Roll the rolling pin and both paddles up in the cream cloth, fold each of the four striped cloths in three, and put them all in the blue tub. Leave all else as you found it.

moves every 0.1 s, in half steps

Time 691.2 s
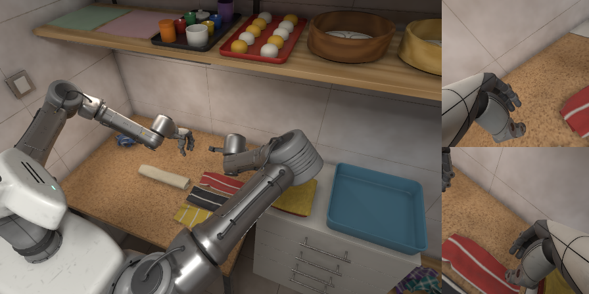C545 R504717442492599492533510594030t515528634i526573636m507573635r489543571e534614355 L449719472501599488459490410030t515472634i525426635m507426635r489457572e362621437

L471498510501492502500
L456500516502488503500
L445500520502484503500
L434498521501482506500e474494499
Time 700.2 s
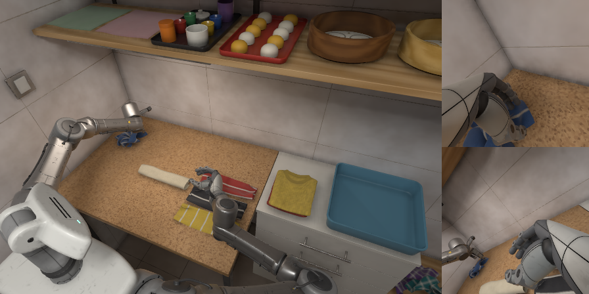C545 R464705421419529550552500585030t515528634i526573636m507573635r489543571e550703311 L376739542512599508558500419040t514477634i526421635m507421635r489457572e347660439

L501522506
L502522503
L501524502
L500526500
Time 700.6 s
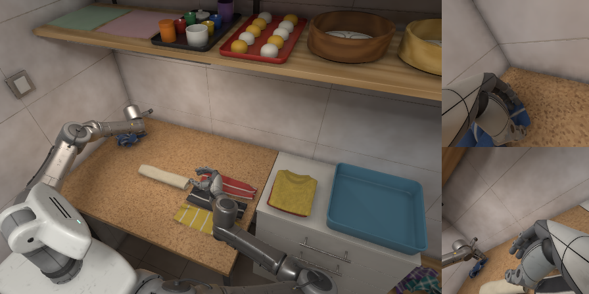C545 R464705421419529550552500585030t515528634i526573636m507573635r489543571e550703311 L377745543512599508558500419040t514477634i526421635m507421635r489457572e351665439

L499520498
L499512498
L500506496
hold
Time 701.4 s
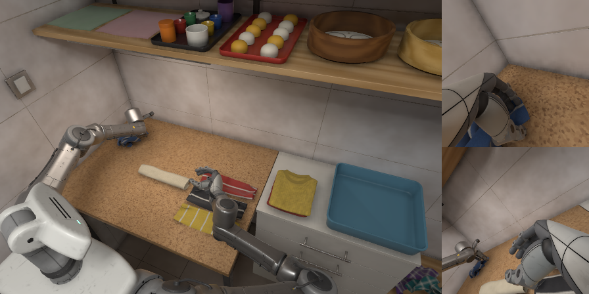C545 R464705421419529550552500585030t515528634i526573636m507573635r489543571e550703311 L377748544512599509558500419040t514477634i526421635m507422635r489457572e352669439

hold
L500506496
hold
L500506496
Lm500499502
hold
Lm500498502
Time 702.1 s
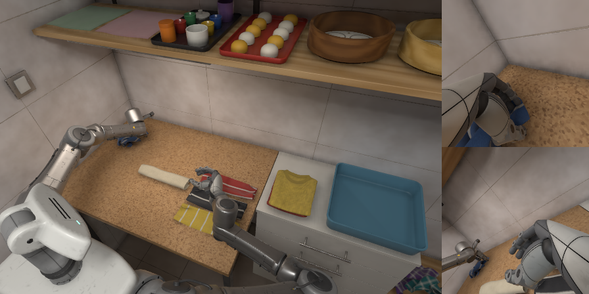C545 R464705421419529550552500585030t515528634i526573636m507573635r489543571e550703311 L377748544512599509558501419040t514477634i526421635m507422635r489457572e352669439

hold
Lt501496500i500503500m500502501
L499508498t501495500i500505500m500504501
L498506501t501495500
L498506501t501496500i500505500m500504501
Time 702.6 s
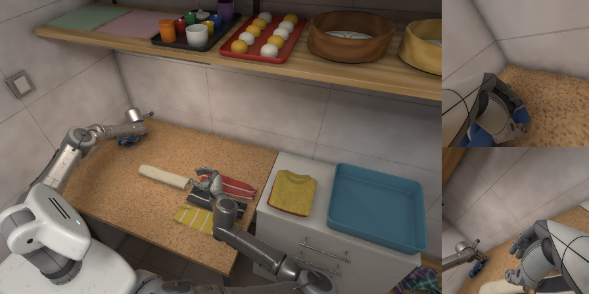C545 R464705421419529550552500585030t515528634i526573636m507573635r489543571e550703311 L376748545512599509558501419030t515472634i526426635m507426635r489457572e353670439

L497506499t501496500i500505500m500504501
L497506499t501496500i500505500m500504501
L499506498t501496500i500505500m500504501
L499506498t501496500i500505500m500504501
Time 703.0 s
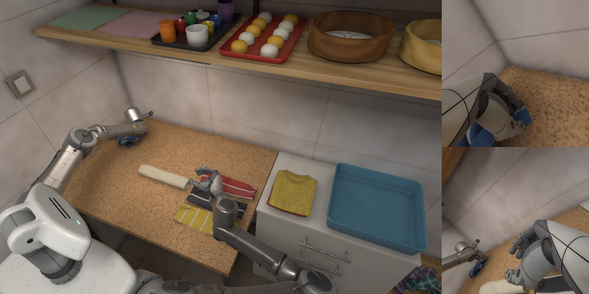C545 R464705421419529550552500585030t515528634i526573636m507573635r489543571e550703311 L375748546512599509558501419020t516468634i526432635m507430635r489457572e354671439

L497508499t501496500i500505500m500504500
L497508499t501496500i500505500m500504500
L497508499t501496500i500505500m500501501
L497506499t501496500i500505500m500498501
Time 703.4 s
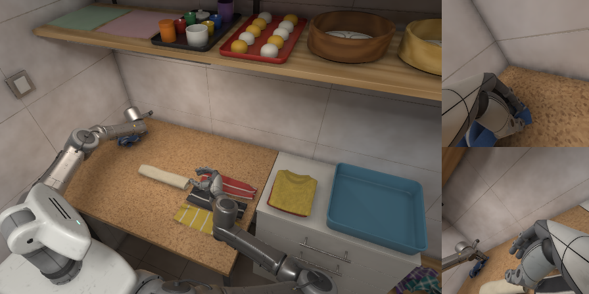C545 R464705421419529550552500585030t515528634i526573636m507573635r489543571e550703311 L375748547512599509558500419013t516465635i526438636m507434634r489457572e355672439

L497506499t501495500i500505500
L497508502t501494500i500506500
Lt500498500i500506500
L497508499i500506499
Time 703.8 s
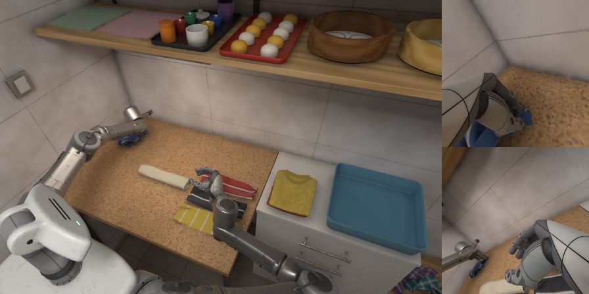C545 R464705421419529550552500585030t515528634i526573636m507573635r489543571e550703311 L375748547513599509558500419011t516466636i526444636m507433635r489457572e357674439

Lt501491498i499503499m500501500
Lt502484496i498504498m500503499r500499498
L499506498t503478493i498505497m500506498r500500497
Lt502479493i498506497m500507498r500500497
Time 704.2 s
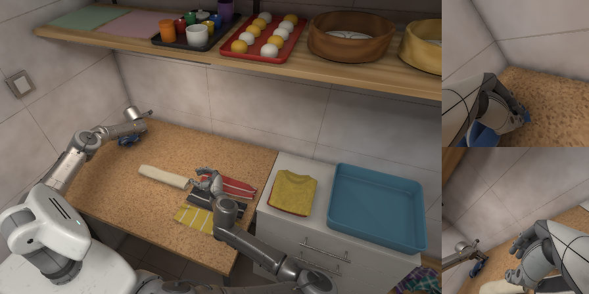C545 R464705421418529550552500585030t515528634i526573636m507573635r489543571e550703311 L375749548513599508558500419002t517459634i525446635m507437633r489456569e357674439

Lt502482493i498507497r500500497
L497504495t502483494r500500497
Lt502483494r500500497
Lt502483494i498509497r500500497
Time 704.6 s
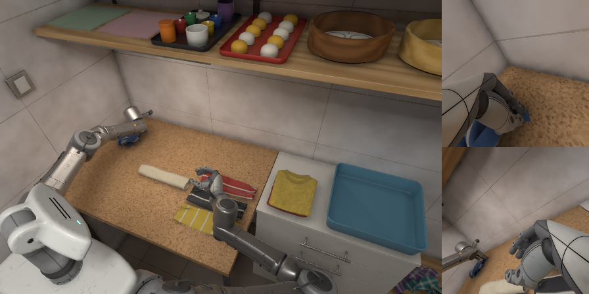C545 R464705421418529550552500585030t515528634i526573636m507573635r489543571e550703311 L375749548512599509558500419000t517458634i525445635m507438633r489457566e357674439

Lt502483494r500499497
L497496495t502483494r500499497
L496490493t502483494m500503499r500499497
L496484493t502483494i497510496r500499498
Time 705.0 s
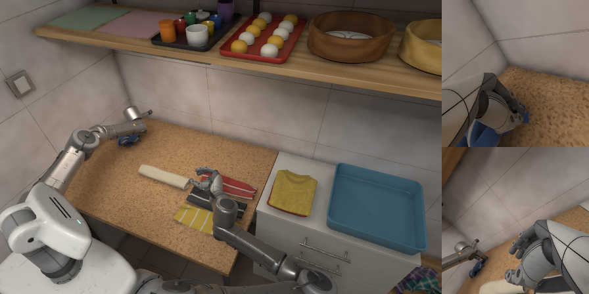C545 R464705421418529550552500585030t515528634i526573636m507573635r489543571e550703311 L374748547512599509558500419000t517456634i526445636m507439633r489455562e356673439

L497478490t501484494
L497476490t501484494m499503499r500498499
L497476490t501484494
L498482492t501484494
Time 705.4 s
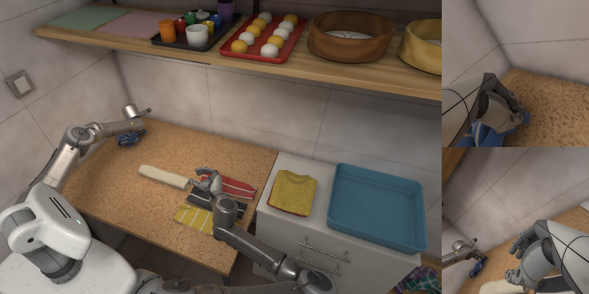C545 R464705421418529550552500585030t515528634i526573636m507573635r489543571e550703311 L374744546512599509558500419000t518456634i527445636m506440633r489453560e352669439

L500488496t501484494m500502499
Lt501484494
Lt501484494
Lt501484494i496511496
L498492492t501484494
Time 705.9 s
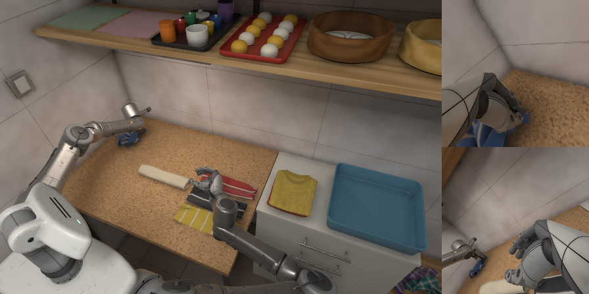C545 R464705421419529550552500585030t515528634i526573636m507573635r489543571e550703311 L374743546512599509558500419000t518455634i527444636m506440633r489453560e352668439

L496480489501502502500t501484494
L493464483t501484494m500503499
L492452477498502501500t501484494
L490444474498504501500t501484494
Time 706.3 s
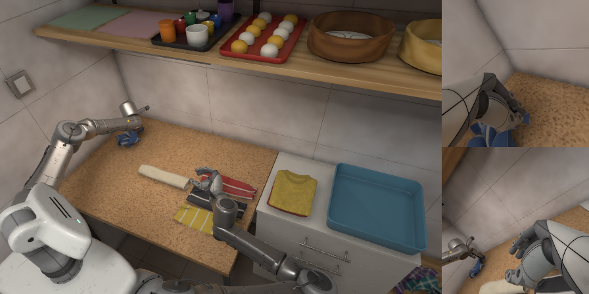C545 R464705421418529550552500585030t515528634i526573636m507573635r489543571e550703311 L373737544511599509557501418000t518455634i527444636m506440633r489453560e346661439

L489440469497504502500t502484494e466448489
L489438465498504504500t502484494i496512496e465446487
L488436463498504501500t502484494e464444486
L487440461498504501500t502483494e463452484
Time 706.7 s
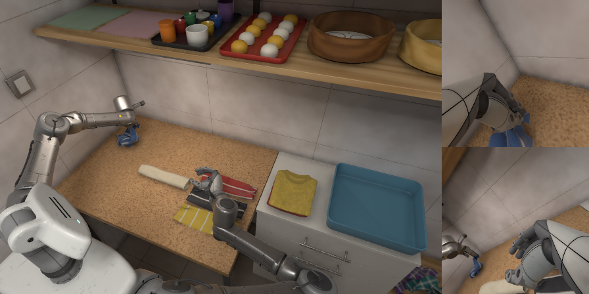C545 R464705421418529550552500585030t515528634i526573636m507573635r489543571e550703311 L371725537510599508555501416000t517456634i526445636m506441633r489453560e336649436

L488442459498504501500t502483494
L490444455497504502500t502483494
L491444452497504502500t502483493
L494446448t502483493
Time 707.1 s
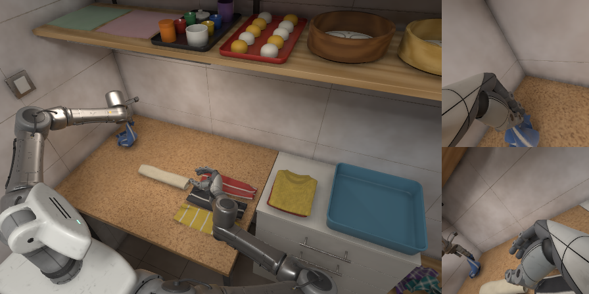C545 R464705421418529550552500585030t515528634i526573636m507573635r489543571e550703311 L368714529509599506552501415000t517456634i526445636m506441633r489453560e327640431

L494448446498504501500t502483493
L495452443498504501500t502483493
L495456443498504501500t502483493e467468475
L496458440498504501500t502482493e469468474
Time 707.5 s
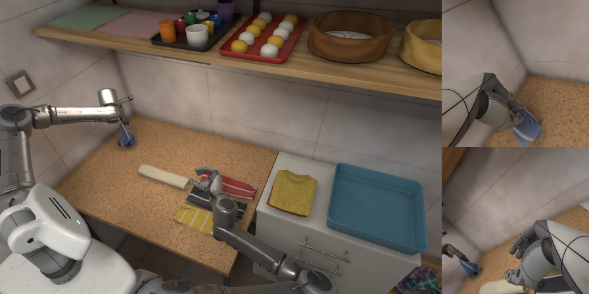C545 R464705421418529550552500585030t515528634i526573636m507573635r489543571e550703311 L367704518509599506550501414000t517456634i526445636m506441633r489453560e318633425

L496460440499506503500t502482493
L495464438499506503500t502482493
L494466437501508502500t502482493
L496468436502508503500t502482493
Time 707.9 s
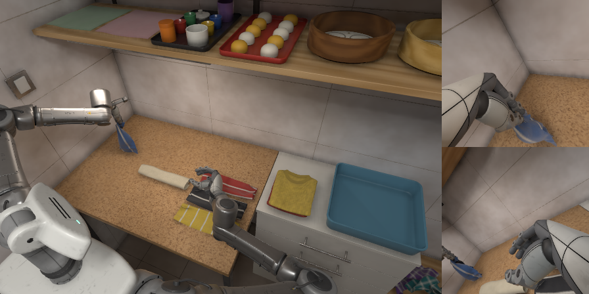C545 R464705421418529550552500585030t515528634i526573636m507573635r489543571e550703311 L367698507508599506547502412000t517456634i526445636m506441633r489453560e309628419

L496474440502508503500t502482493
L498478448500508504500t502482493
L500484459499506503500t502482493
L500490472501504502500t502482493
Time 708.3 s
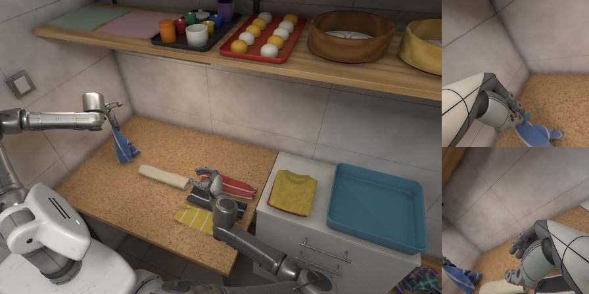C545 R464705421418529550552500585030t515528634i526573636m507573635r489543571e550703311 L366693496505600508542505409000t517456634i526445636m506441633r489453560e302627413

L501494486t502482493
L499498494t502482493
Lt502482494
Lt502482493
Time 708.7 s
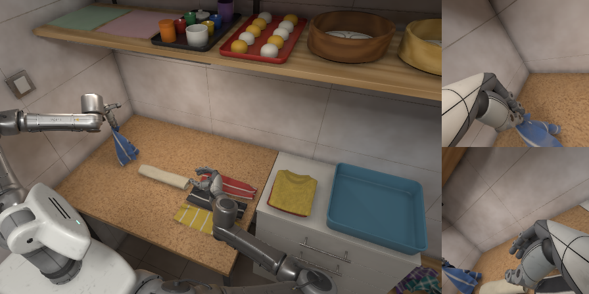C545 R464705421419529550552500585030t515528634i526573636m507573635r489543571e550703311 L366692493505600508541506409000t517456634i526445636m506441633r489453560e301627412

Lt502483493
Lt502483493i497512495
Lt502483493
Lt502482493
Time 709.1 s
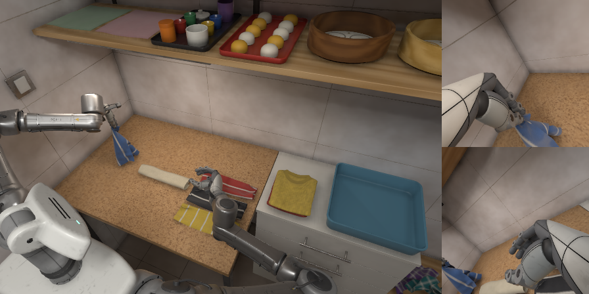C545 R464705421419529550552500585030t515528634i526573636m507573635r489543571e550703311 L366692493505600508541505409000t517456634i527447635m506441633r489453560e301627412

Lt502482493m500503499
Lt502482493 B497500500
Lt502482493 B486499500
Lt502482494 B471499499
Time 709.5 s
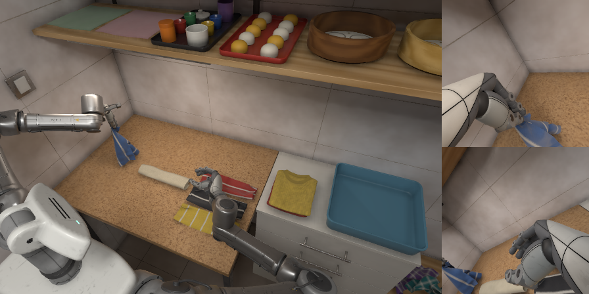C545 R464705421418529550552501585030t515528634i526573636m507573635r489543571e550703309 L366692493505600508541505409000t517456634i528448635m506441633r489453560e301627411

Lt502482494 B456498499
Lt502482493 B446498499
Lt502482493m500503499 B442498499
Lt502482493 B446498499
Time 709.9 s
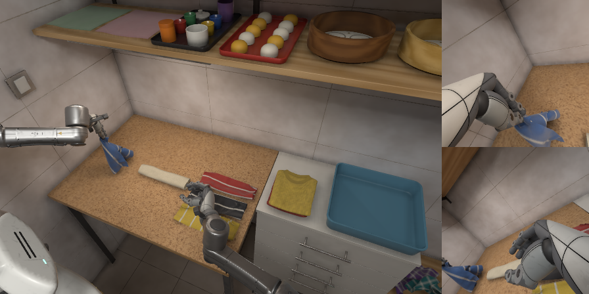C545 R455704399419529550553500585030t515528634i526573636m507573635r489543571e542703289 L357691472506599509540506409000t517456634i528448635m507441633r489453560e293627391

Lt502482493 B455498499
Lt502482493 B468499499
Lt502482493 B484500499
Lt502482493
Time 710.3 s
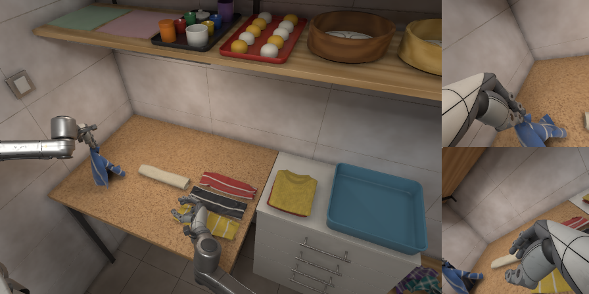C545 R450705386419529551553500585030t515528634i526573636m507573635r489543571e536703276 L353692459505599508540506409000t517456634i528448635m507441633r489453560e288627380

Lt502482493
Lt502482493
Lt502482493
Lt502482493
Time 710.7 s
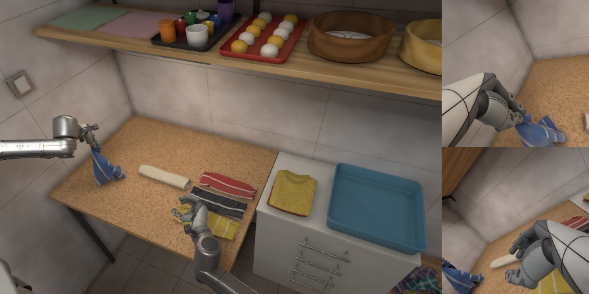C545 R451705387419529550553501585030t515528634i526573636m507573635r489543571e536703276 L353692460505600508540505409000t517456634i528448635m507441633r489453560e288627379

Lt502482493
Lt502482493
Lt502482493
Lt502482493
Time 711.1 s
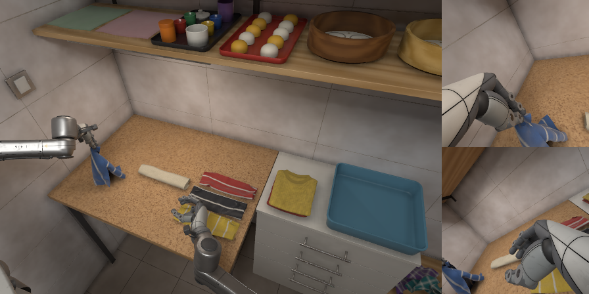C545 R451705387419529550553500585030t515528634i526573636m507573635r489543571e536703276 L353692460505600508540505409000t517456634i528448635m507441633r489453560e288627379

Lt502482493
Lt502482493
Lt502482493
Lt502482493
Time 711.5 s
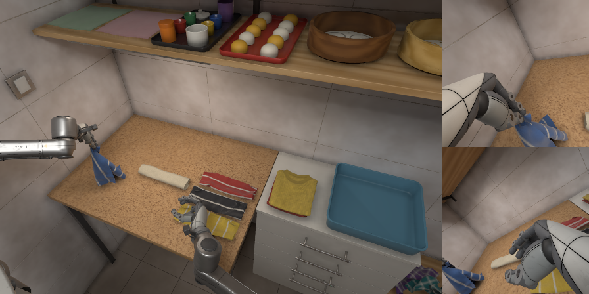C545 R451705387419529550553500585030t515528634i526573636m507573635r489543571e536703276 L353692460505600508540505409000t517456634i528448635m507441633r489453560e288627379

Lt502482493
Lt502482493
Lt502482493
Lt502482493
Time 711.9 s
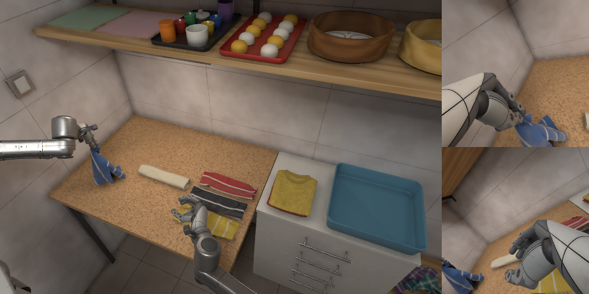C545 R451705387419529550553500585030t515528634i526573636m507573635r489543571e536703276 L353692460505600508540505409000t517456634i528448635m507441633r489453560e288627379

Lt502482493
Lt502482493
Lt502482493
Lt502482493
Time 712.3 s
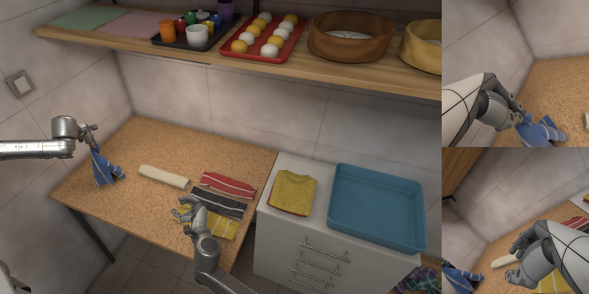C545 R451705387419529550553500585030t515528634i526573636m507573635r489543571e536703276 L353692460505600508540505409000t517456634i528448635m507441633r489453560e288627379

Lt502482493
Lt502482493
Lt502482493
Lt502482493
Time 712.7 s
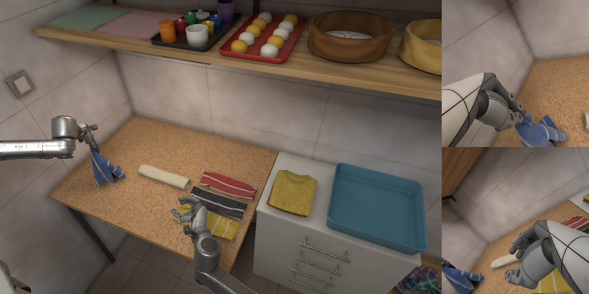C545 R451705387419529550553500585030t515528634i526573636m507573635r489543571e536703276 L353692460505600508540505409000t517456634i528448635m507441633r489453560e288627379

Lt502482493
Lt502482493
Lt502482493
Lt502482493
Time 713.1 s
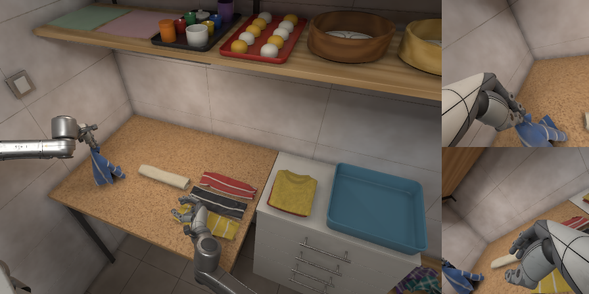C545 R451705387419529550553500585030t515528634i526573636m507573635r489543571e536703276 L353692460505600508540505409000t517456634i528448635m507441633r489453560e288627379

Lt502482493
Lt502482493
Lt502482493
Lt502482493
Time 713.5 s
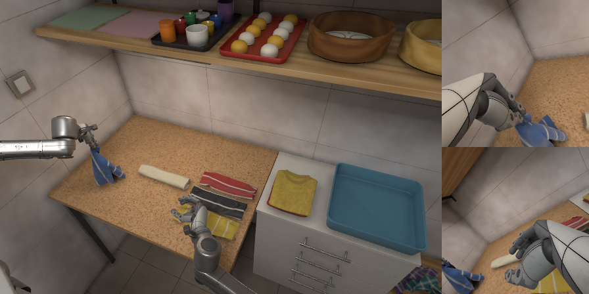C545 R451705387419529550553500585030t515528634i526573636m507573635r489543571e536703276 L353692460505600508540505409000t517456634i528448635m507441633r489453560e288627379

Lt502482493
Lt502482493
Lt502482493
Lt502482493
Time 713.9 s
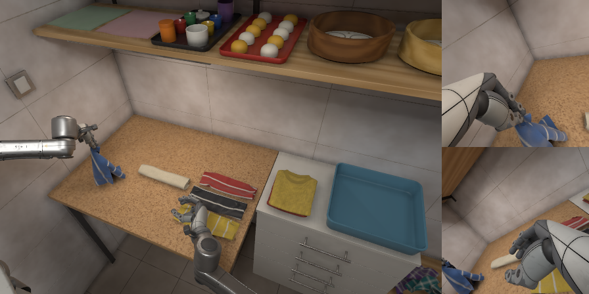C545 R451705387419529550553500585030t515528634i526573636m507573635r489543571e536703276 L353692460505600508540505409000t517456634i528448635m507441633r489453560e288627379

Lt502482493
Lt502482493
R501496497 L501496497t502482493
R501488497e499490503 L501488497t502482493e505490504
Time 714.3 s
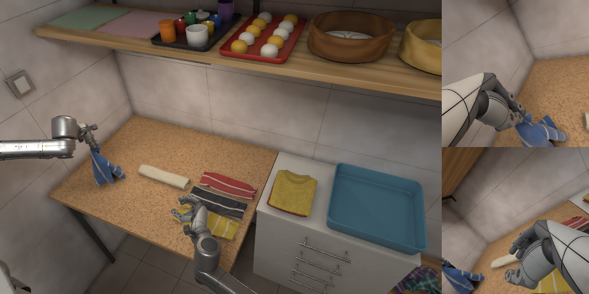C545 R451705387419529550553500585030t515528634i526573636m507573635r489543571e536703276 L353692460505600508540505409000t517456634i528448635m507441633r489453560e288627379

R499476498e499478503 L501474497t502482493e505478504
R499462498e499464503 L499460498t502482493e505464504
R501452497e499454503 L498450497t502482493e504456502
R501442497e502446503 L500442496t502482493e504452502
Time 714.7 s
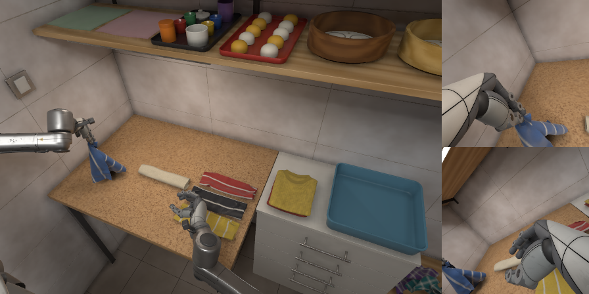C545 R451696387419529550553500585030t515528634i526573636m507573635r489543571e537696276 L353683460505600508540505409000t517456634i528448635m507441633r489453560e288620379

R501444497e502448503 L501444497t502482493e504452502
R501450497e499454503 L501450497t502482493e506454503
R499456498e499458503 L501454497t502482493e505456504
R499456498e499458503 L501454497t502482493e505456504
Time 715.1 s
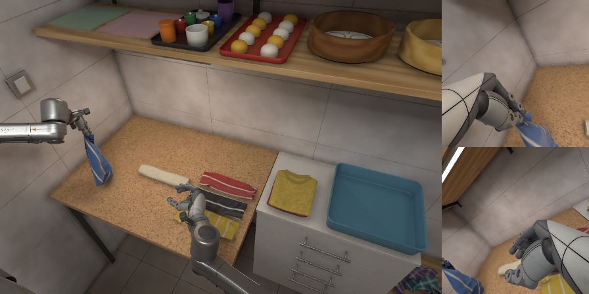C545 R451686387419529550553500585030t515528634i526573636m507573635r489543571e537686277 L353673460505600508540505409000t517456634i528448635m507441633r489453560e288611379

R501456497e499458503 L499456498t502482493e505458504
R501458497e498460501 L499460498t502482493e505460504
R501456497e498458501 L501456497t502482493e505458504
R499456498e499456503 L501454497t502482493e505456504
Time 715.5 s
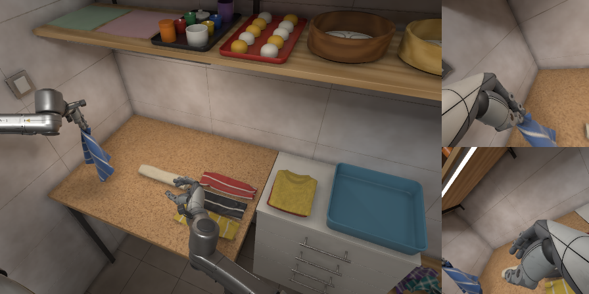C545 R451677387419529550553500585030t515528634i526573636m507573635r489543571e537677277 L353664460505600508540505409000t517456634i528448635m507441633r489453560e288602379

R501456497e499456503 L501454497t502482493e505456504
R501456497e499458503 L500456496t502482493e505458504
R501458497e498460501 L500458496t502482493e505458504
R498468497e496466500 L499466498t502482493e506460506
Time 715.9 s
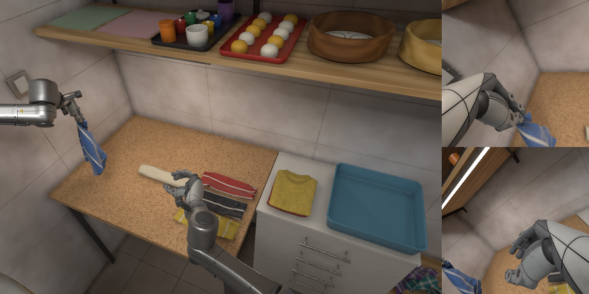C545 R451669387419529550553500585030t515528634i526573636m507573635r489543571e537668277 L353656460505600508540505409000t517456634i528448635m507441633r489453560e288593379

R498482497e497480499 L499480498t502482493e506474506
R501494497e497496499 Lt502482493
Re502500499 Lt502482493
Lt502482493
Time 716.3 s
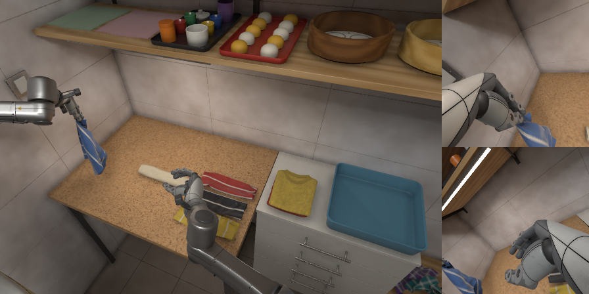C545 R451668387419529550553500585030t515528634i526573636m507573635r489543571e536666276 L353655460505600508540505409000t517456634i528448635m507441633r489453560e288589379

Lt502482493
Lt502482493
Lt502482493
Lt502482493
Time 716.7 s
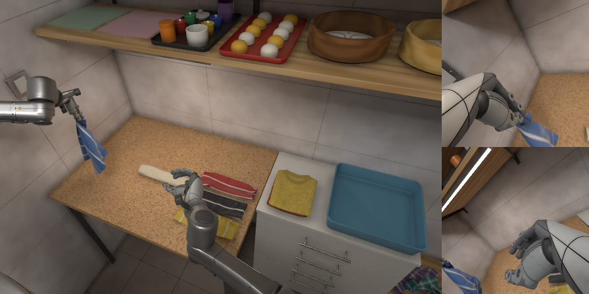C545 R451668387419529550553500585030t515528634i526573636m507573635r489543571e536666276 L353655460505600508540505409000t517456634i528448635m507441633r489453560e288589379

Lt502482493
Lt502482493
Lt502482493
Lt502482493
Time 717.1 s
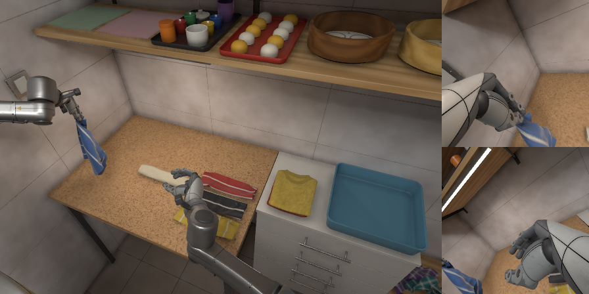C545 R451668387419529550553500585030t515528634i526573636m507573635r489543571e536666276 L353655460505600508540505409000t517456634i528448635m507441633r489453560e288589379

Lt502482493
Lt502482493
Lt502482493
Lt502482493
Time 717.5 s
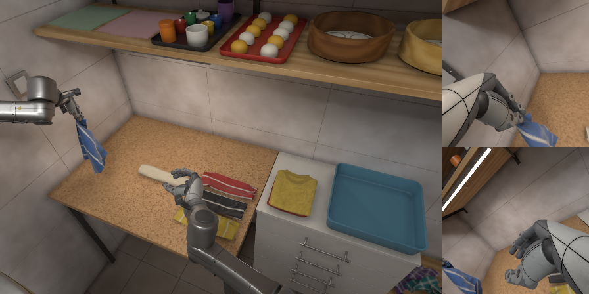C545 R451668387419529550553500585030t515528634i526573636m507573635r489543571e536666276 L353655460505600508540505409000t517456634i528448635m507441633r489453560e288589379

R499498498 L502496496t502482493
R496506500 L508496491500502500500t502482493
R489514501 L514496485500504500500t502482493
R484524504e479542507 L523498480500506500500t502482493
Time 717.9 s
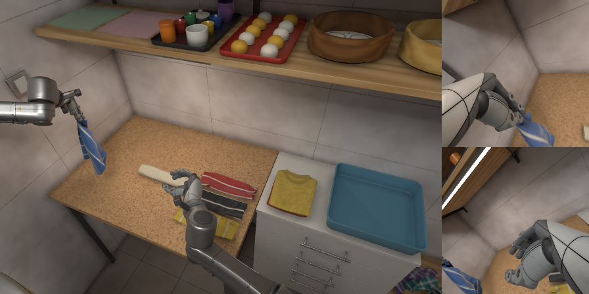C545 R449670388419529550553500585030t515528634i526573636m507573635r489543571e536667277 L355655458505600508539505408000t517456634i528448635m507441633r489453560e288589379

R482532508e472558507 L529498474500506500500t502482493
R480538509501500502500e467560507 L536498470499508503500t502482493
R476540511e469552511 L540496468499508503500t502482493
R474542510e469546511 L543496466498508501500t502482493
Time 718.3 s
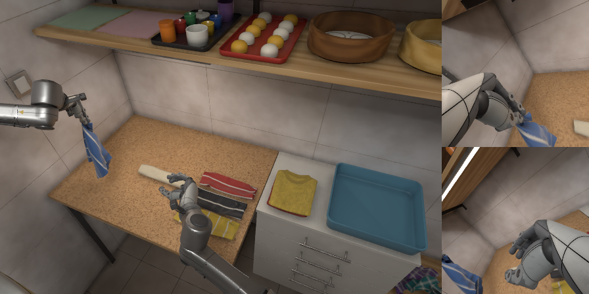C545 R445677390418529550553500585030t515528634i526573636m507573635r489543571e530679278 L361655453505600508534506406000t517456634i528448635m507441633r489453560e290588381

R474544510e469544511 L542496465500508500500t502482493
R475544509501500502500e467544507 L540496466500510500500t502482493
R475542509 L540496466498510501500t502482493
R475542512 L541496467498510501500t502482493
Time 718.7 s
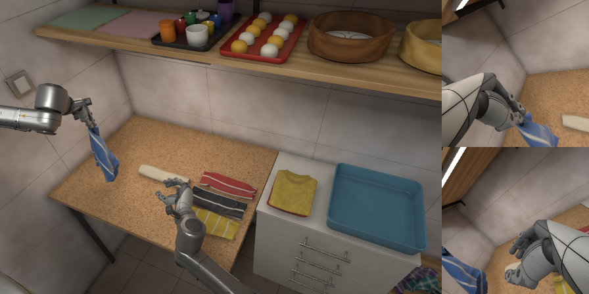C545 R440686393418528550552500585030t515528634i526573636m507573635r489543571e523688279 L370654447505600507528505404000t517456634i528448635m507441633r489453560e293587382

R475542512 L541498467498508501500t502482493
R476544511 L540498466500508500500t502482493
R476542511503500501500 L540498466500510500500t502482493
R477538508e465534504 L537496468500508500500t502482493
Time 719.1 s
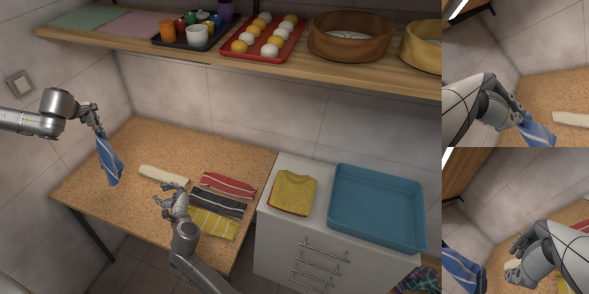C545 R434696396418527550552500585030t515528634i526573636m507573635r489543571e515697280 L379654440505600506521505402000t517456634i528448635m507441633r489453560e297586384

R479534507 L534496471498508501500t502482493
R482528505 L528498477498506501500t502482493e523490508
R489522504 L521498484500504500500t502482493
R494510501 L512496489500502500500t502482493
